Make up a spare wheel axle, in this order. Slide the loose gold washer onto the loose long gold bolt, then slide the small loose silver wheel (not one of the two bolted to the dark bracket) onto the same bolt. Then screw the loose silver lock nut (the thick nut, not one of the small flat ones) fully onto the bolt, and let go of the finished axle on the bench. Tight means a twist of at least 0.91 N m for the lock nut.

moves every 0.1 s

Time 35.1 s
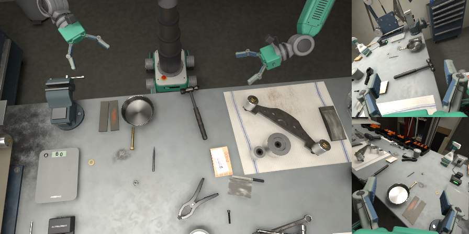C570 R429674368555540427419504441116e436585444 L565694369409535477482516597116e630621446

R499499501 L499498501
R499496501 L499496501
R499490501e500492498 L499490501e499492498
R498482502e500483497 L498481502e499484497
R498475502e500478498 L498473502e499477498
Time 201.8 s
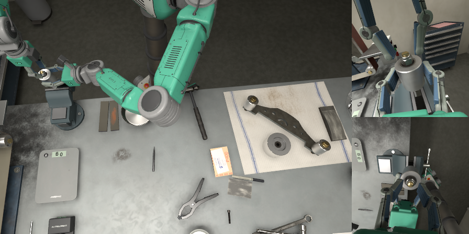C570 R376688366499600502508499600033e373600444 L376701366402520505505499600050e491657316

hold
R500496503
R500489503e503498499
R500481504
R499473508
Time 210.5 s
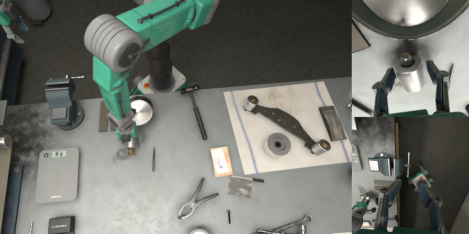C570 R368666389499600502508499600040e367583469 L453747312500598482600500501066e468611337

hold
L501498503
L501492503
L502484505
L502474507
L501465508
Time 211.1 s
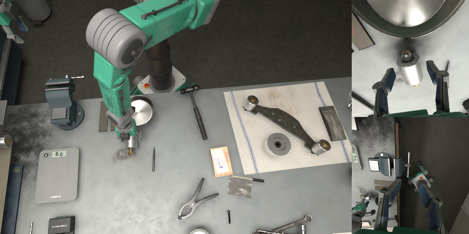C570 R367666389499600502508499600040e367583469 L453743313500598482600500501066e471606337

L501459509
L501456509e533470499
L501459508e530474501
L501465507e528480500
L500473506e523487498
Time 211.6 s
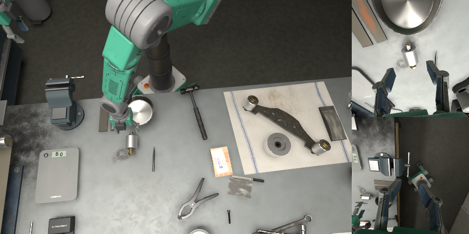C570 R368666389499600502508499600040e367583469 L453721317500598481600500501066e487590338

L500479505e517492498
L500488503e509497498
Le503502497
hold
hold
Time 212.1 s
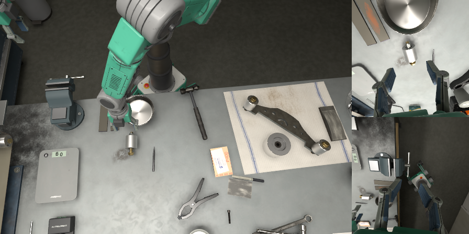C570 R368666389499600502508499600040e367583469 L453716317500598482600500501066e491586338

hold
hold
hold
hold
hold
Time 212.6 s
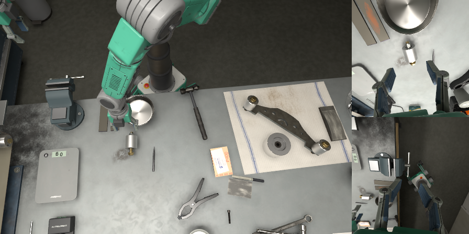C570 R368666389499600502508499600040e367583469 L453716317500598482600500501066e491587338

hold
hold
hold
hold
hold
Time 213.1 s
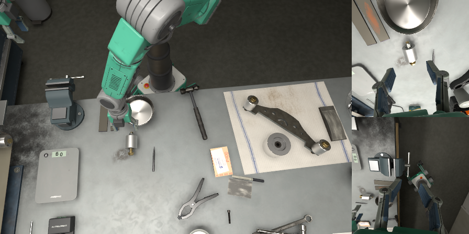C570 R368666389499600502508499600040e367583469 L453716317500598482600500501066e491587338

done
